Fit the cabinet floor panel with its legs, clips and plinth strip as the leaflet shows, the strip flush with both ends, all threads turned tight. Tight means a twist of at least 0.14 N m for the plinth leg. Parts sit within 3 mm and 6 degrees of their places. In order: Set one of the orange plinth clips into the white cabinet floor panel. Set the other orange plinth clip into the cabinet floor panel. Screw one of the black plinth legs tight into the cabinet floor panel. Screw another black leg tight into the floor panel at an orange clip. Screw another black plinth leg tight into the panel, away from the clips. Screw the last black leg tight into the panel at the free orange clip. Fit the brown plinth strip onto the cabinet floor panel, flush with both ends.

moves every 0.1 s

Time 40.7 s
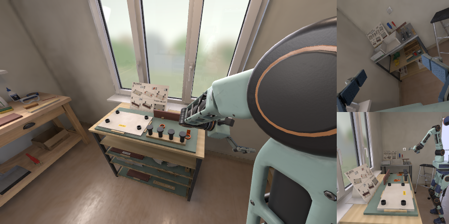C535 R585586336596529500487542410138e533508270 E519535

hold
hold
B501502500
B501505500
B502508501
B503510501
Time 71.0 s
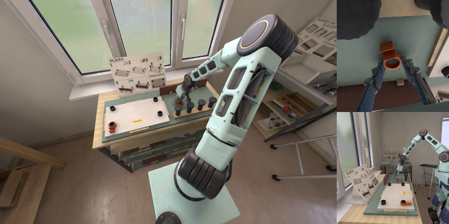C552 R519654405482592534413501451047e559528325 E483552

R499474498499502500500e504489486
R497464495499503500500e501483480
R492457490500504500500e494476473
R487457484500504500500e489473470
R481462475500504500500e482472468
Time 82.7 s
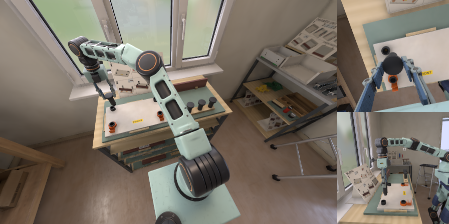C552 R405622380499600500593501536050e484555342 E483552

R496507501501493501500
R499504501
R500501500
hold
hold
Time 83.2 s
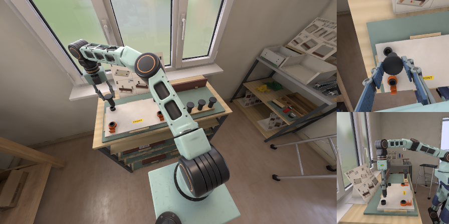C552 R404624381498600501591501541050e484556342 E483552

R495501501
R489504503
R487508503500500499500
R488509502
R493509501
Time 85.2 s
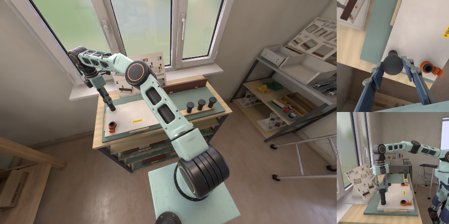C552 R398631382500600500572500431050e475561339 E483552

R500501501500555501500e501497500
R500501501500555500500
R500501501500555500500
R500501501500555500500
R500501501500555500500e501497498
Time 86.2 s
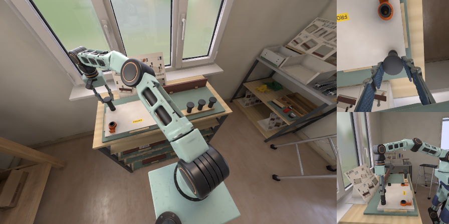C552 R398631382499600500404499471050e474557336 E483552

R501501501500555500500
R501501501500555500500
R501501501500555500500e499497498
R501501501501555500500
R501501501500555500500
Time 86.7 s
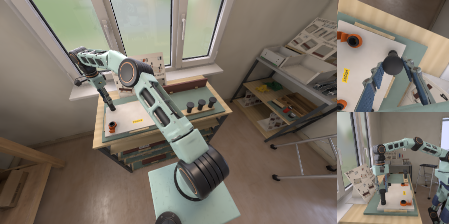C552 R398632382499600500427499569050e473555334 E483552

R501501501500555500500
R501501501500555500500e498497497
R501501501500555499500
R501501501500551499500
R502501501500531500500
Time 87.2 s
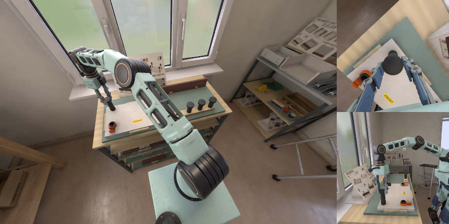C552 R398631382499600500521500598050e471553332 E483552

R502500501500511500500
hold
hold
R501501501500499499514
R501501501500494499500
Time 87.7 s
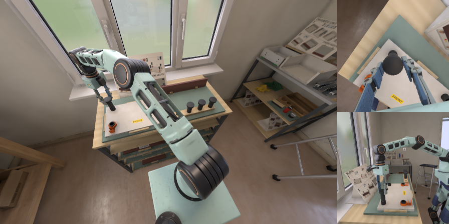C552 R398632382499600500529500596054e470553332 E483552

R501501501500475500500
R500500500500455500500e505503506
R500499499500446500500
R500500500500446500500
R500500499500445500500
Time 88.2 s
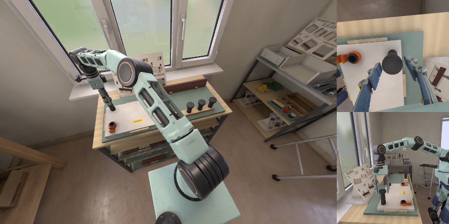C552 R398632382499600500446499584064e472554334 E483552

R500500499500446500500
R500500500500446500500
R499500500500446500500e502507505
R499500500500446500500
R500500500500446500500
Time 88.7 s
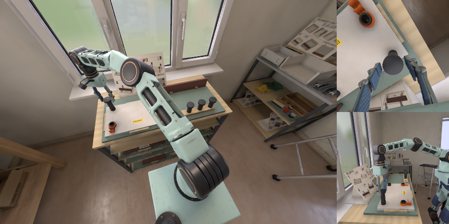C552 R398632382499600500400499496064e474556336 E483552

R500500500500445500500
R500500500500446499500
R500500500500446500500e502505504
R499500500500445500500
R500500500501446500500
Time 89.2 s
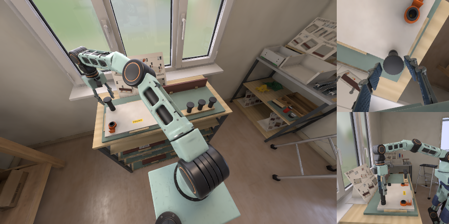C552 R398632382499600500453500412064e474559337 E483552

R500500499501445500500
R500500500500446500500e503506504
R500500501500446500500
R500501500500446499500
R500500499500446499500
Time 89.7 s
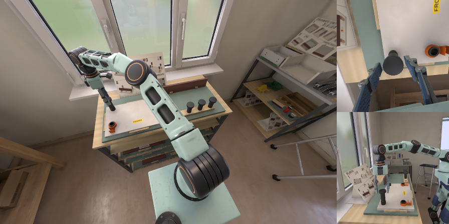C552 R398632382499600500552500415064e475560339 E483552

R499500500500446500500
R500500500500445500500e503505504
R501500500500446500500
R500500500500445500500
R499500500501446500500
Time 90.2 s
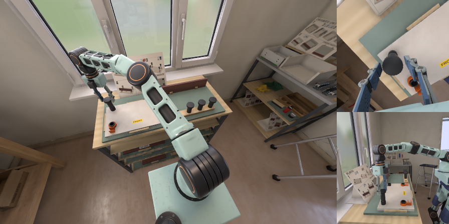C552 R398632382499600500600501502064e476563340 E483552

R499500500501449500476
R500500500500467500500
R500500500500491500500
R500500500500521500500e500502501
R500500500500544500500
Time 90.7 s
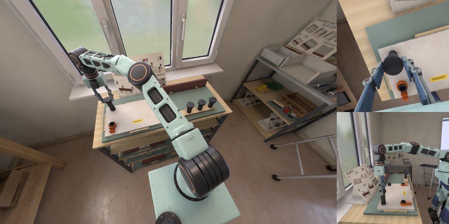C552 R398632382499600500598501518050e476563340 E483552

R500500500500554500500
R500500500500555500500
R500500500500555500500
R500500500500555501500e500497500
R500500500500555501500
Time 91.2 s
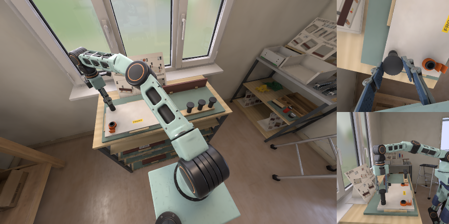C552 R398632382500600500565500424050e476561339 E483552

R500500500500555501500
R500500501500555501500
R500500501500555500500e500499498
R500500501500555500500
R500500501500554500500
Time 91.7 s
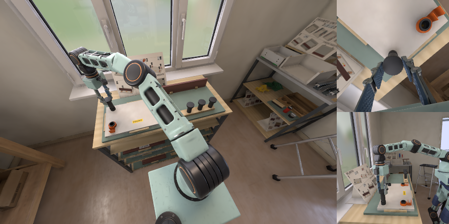C552 R398632382499600500467500406050e475560338 E483552

R500500501500555500500
R500501501500555500500
R500501501500555500500e500497498
R500501501500555500500
R501501501500555500500
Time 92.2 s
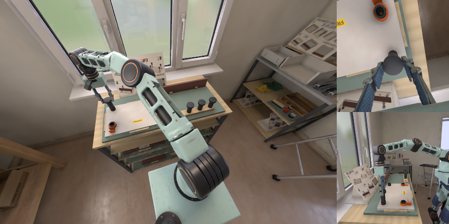C552 R398632382499600500402499482050e474558336 E483552

R501501501500555500500
R501501501500555500500e500497498
R501501501501555500500
R501501501500555500500
R501501501500555500500
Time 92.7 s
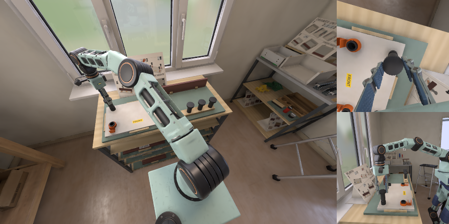C552 R398632382499600500435499576050e472555334 E483552

R501501501501555500500
R502501501500554499500e499498497
R502501501500555499500
R502501501500552499500
R502501501500531499500
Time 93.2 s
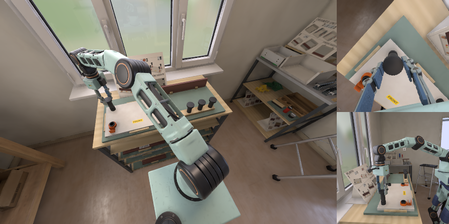C552 R398633382499600500526500596050e471553332 E483552

R502501501500511500500
hold
R502500501500500499500
hold
hold
R502500501500498499514
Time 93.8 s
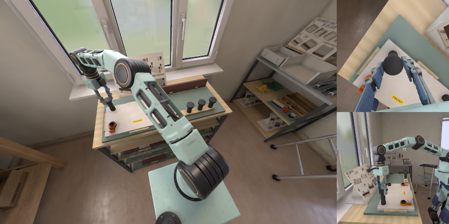C552 R398633382499600500531500595050e471553332 E483552

R502500501500494499500
R502500501500475500500
R500500500500455500500
R499500499500447500500e504505506
R499501499500446500500
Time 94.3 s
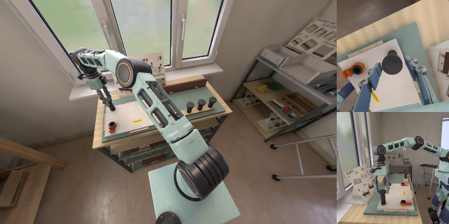C552 R398633382499600500474500597064e472554333 E483552

R500501500500446500500
R500500500500445500500
R500499500500446500500
R500500500501445500500e503504505
R500500500500446500500
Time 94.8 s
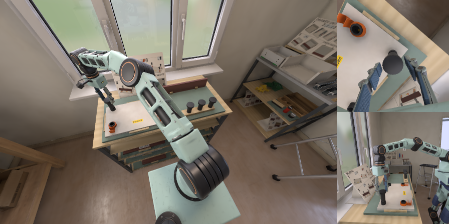C552 R398633382499600500404499526064e474556335 E483552

R500500500500446499500
R500500500500445500500
R499500499500445500500
R500500500500446500500e503506504
R500500500500446500500
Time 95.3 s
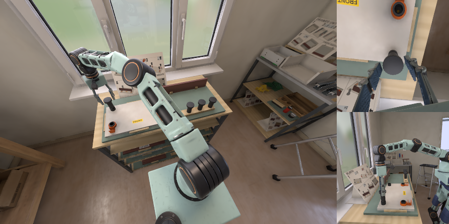C552 R398632382499600500428499430064e475558337 E483552

R500501500500446500500
R500500500500445500500
R500500500501446500500
R500500500501446500500e502505505
R499499500500446499500
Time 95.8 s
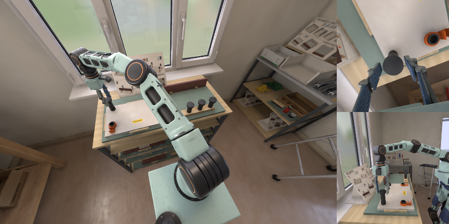C552 R398632382499600500524501403064e476560339 E483552

R500500500500446499500
R500500500500445500500
R501500500500445500500
R500500500500446500500
R499500500500446500500e502506503
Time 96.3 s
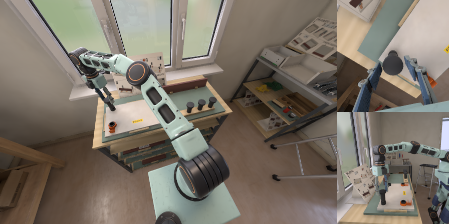C552 R398632382499600500596501471064e476562340 E483552

R500500500500446500500
R500501500500449500476
R499500499501468500500
R499500500500491500500
R500500500500520500500
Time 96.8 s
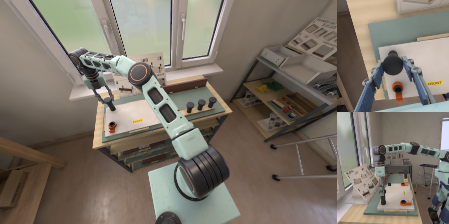C552 R398633382499600500592501539051e476564341 E483552

R500500500500544500500
R500500500500554500500e501499499
R500500500500556500500
R500500500500554501500
R500500500500555500500
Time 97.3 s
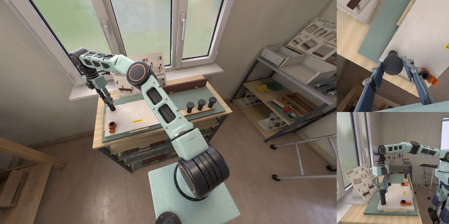C552 R398633382499600500585501448050e476562340 E483552

R500500500500555500500
R500500500500555501500e501497500
R500500501500555500500
R500500501500555500500
R500500501500555500500
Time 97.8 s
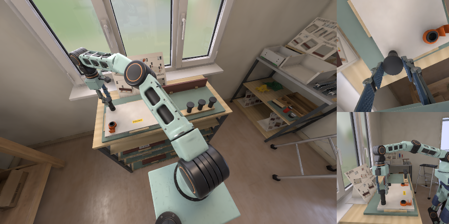C552 R398633382499600500497500400050e475560338 E483552

R500500501500555500500e500496498
R500501501500555500500
R500501501500555500500
R500501501500555500500
R501501501500555500500e500497499
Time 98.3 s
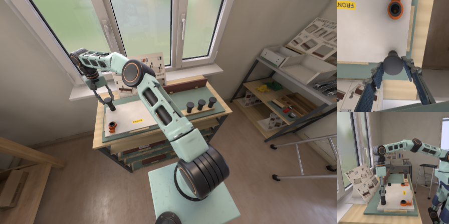C552 R398633382499600500412499452050e474558337 E483552

R501501501500555500500
R501501501500555500500
R501501501500556500500
R501501501500555500500e499497497
R501501501501555500500
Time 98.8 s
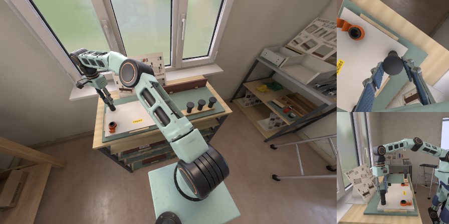C552 R398633382499600500415499552050e473556335 E483552

R501501501500555500500
R501501501500554500500
R501501501500555499500e498498496
R501501501500555499500
R502501501500551499500
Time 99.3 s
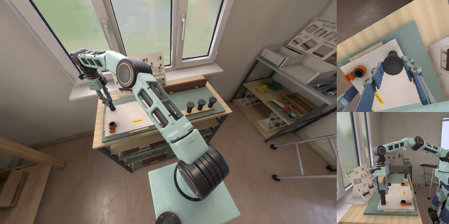C552 R398633382499600500502500600050e471554333 E483552

R502501501500532499500
hold
R502501501500502500500
hold
hold
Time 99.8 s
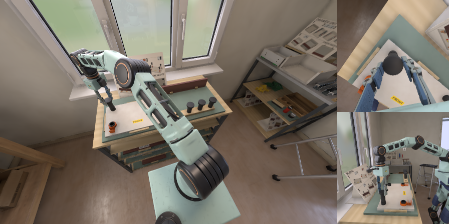C552 R398633382499600500531500595050e471553332 E483552

R501501501500498499514
R501501501500493499500
R501500501500475500500
R500499499500456500500e505503506
R500500499500447500500
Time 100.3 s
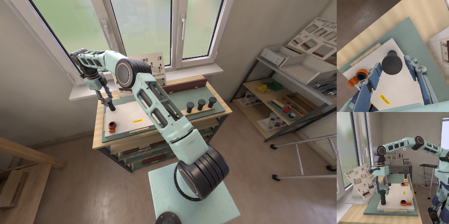C552 R398633382499600500495499600064e472554333 E483552

R500501500500445500500
R500500500500445500500
R500500500500445500500
R499500500500445500500
R499500500500445500500e502506505
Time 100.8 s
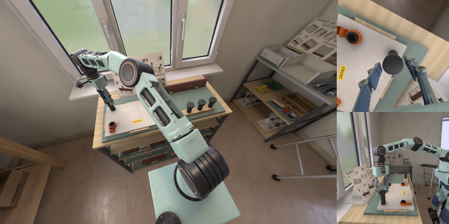C552 R398634382499600500411499545064e473556335 E483552

R500500500500447500500
R501500500500446500500
R500500500500445500500
R499500499500446500500
R500500500501445500500e502505505
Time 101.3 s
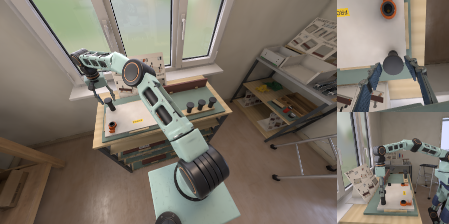C552 R398634382499600500415499447064e475558337 E483552

R500500500501446500500
R500500500500446499500
R500500500500446499500
R499500500500445500500
R500500500500445500500e503506504
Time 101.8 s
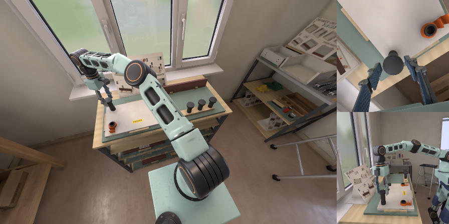C552 R398634382499600500502500400064e475560338 E483552

R500500500500445500500
R500501500500446500500
R500500500501446500500
R500500500501445500500
R500499500500446500500e501506503
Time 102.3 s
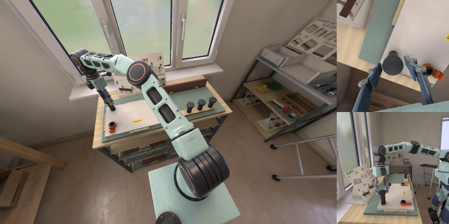C552 R398634382499600501587501451064e477562340 E483552

R500500500500445499500
R500501500500445499500
R499499500500449500476
R499500500500467500500
R500500500500492500500
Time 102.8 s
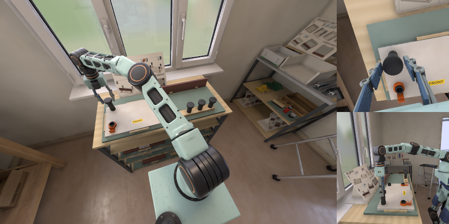C552 R398633382499600500592500539054e476564340 E483552

R500500499500520500500
R500500499500543500500e502499500
R500501499500553500500
R500501499500555501500
R500501499500555500500
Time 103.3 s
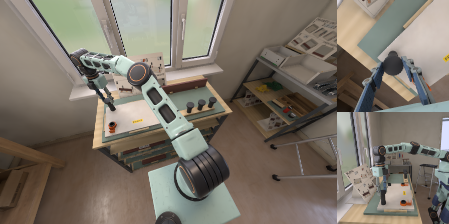C552 R398634382500600500594501467050e476563340 E483552

R500501500500555501500e500497500
R500501500500554501500
R499501500500555501500
R499501500500555500500
R499501500500554500500e500497498
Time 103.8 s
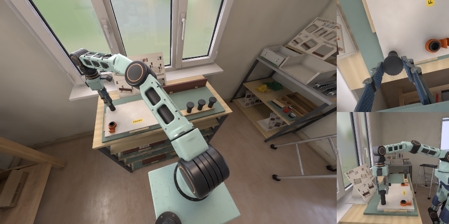C552 R398634382500600500519500402050e475561339 E483552

R499501500500555500500
R499501501500555500500
R499501501501554500500
R499501501501555500500e500497498
R500501501500556500500
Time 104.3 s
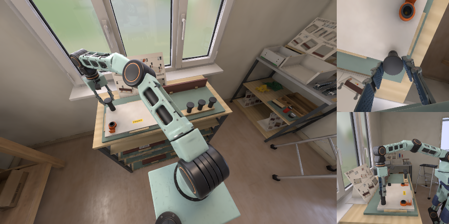C552 R398634382500600501427500432051e474559337 E483552

R500501501500554501500
R500500502500536501500
hold
hold
hold
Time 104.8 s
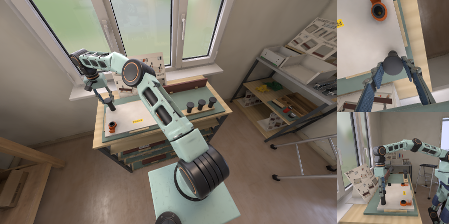C552 R398634382499600500403499474050e474558337 E483552

R501500501500504500518
hold
hold
R499500500
hold
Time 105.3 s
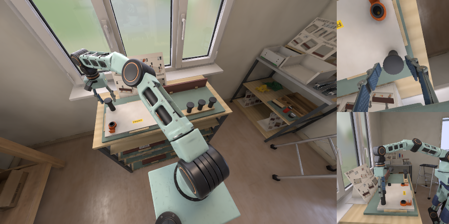C552 R398634382499600500403499477068e474558337 E483552

hold
R500497500500499500500
R500490500500497500500
R503480499501493501503
R508471499502490502503
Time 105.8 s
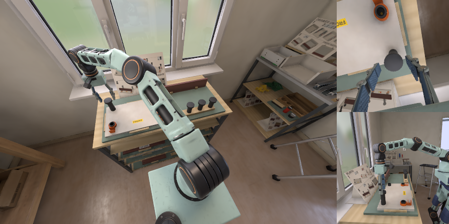C552 R399628382498600501405499470071e476555336 E483552

R519471500504488503500e535467503
R532481499506487505500e553459506
R542491499507486506500e563457502
R547496498509486505500e563460496
R548500497510486504500e558464489
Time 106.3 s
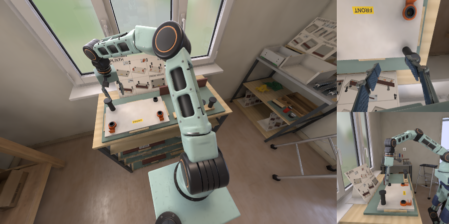C552 R419620382487598515416497446071e503534336 E483552

R550503497510485503500e554467483
R551503497510485502500e549471479
R551502497510485500500e544475476
R552502497510485498500e539478473
R554502497510485496500e535480471
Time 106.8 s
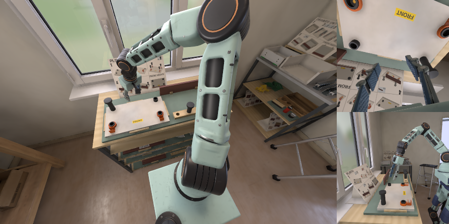C552 R447621380479593531435510425071e529517324 E483552

R555502497509485494500e531482471
R555502498507486492500e528486473
R555502498505486491500e527491476
R555502498503486489500e527496480
R555502498501486488500
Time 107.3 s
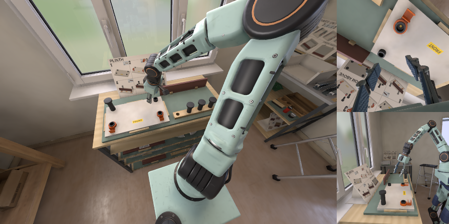C552 R477622379485592536461528412071e545511309 E483552

R554502498498485488500
R553502497496485488500
R551502498494486489500e532512496
R549502498493486490500e533515499
R550501498491486491500e531517500
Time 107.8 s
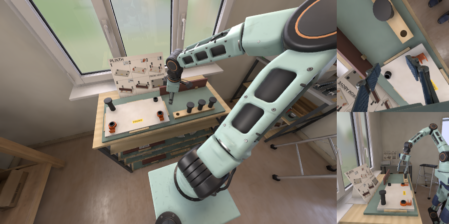C552 R506623378495597525493524403071e563515304 E483552

R549501497490486492500e528518501
R548502497489485493500
R547503498489485495500
R544506498490486497500
R537509498491488498500
